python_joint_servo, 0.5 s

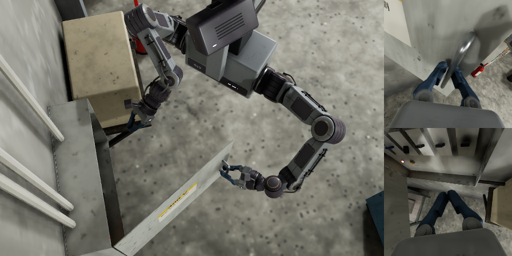R joints 150 10 53 121 68 4 32, 434 -145 1336, 73 -24 -64, -35 -94 -5, 0. L joints 146 55 -4 106 -42 -50 -83, 383 216 1300, 14 -95 -28, -99 -15 0, 5. Torso joints 712. Base. Camera 797 305 2731, -32 -18 -93, -53 85 2
right.servo_j([2.611, 0.180, 0.926, 2.114, 1.186, 0.067, 0.550])
right.gripper.move(0.000)
left.servo_j([2.550, 0.963, -0.061, 1.846, -0.739, -0.872, -1.441])
left.gripper.move(0.005)
torso.move(0.712)
base.move(0.000, 0.000, 0.000)

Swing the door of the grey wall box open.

right.servo_j([2.584, 0.113, 0.866, 2.101, 1.165, 0.280, 0.508])
left.servo_j([1.915, 1.134, 0.712, 1.189, -0.744, -1.422, -1.249])
left.gripper.move(0.007)
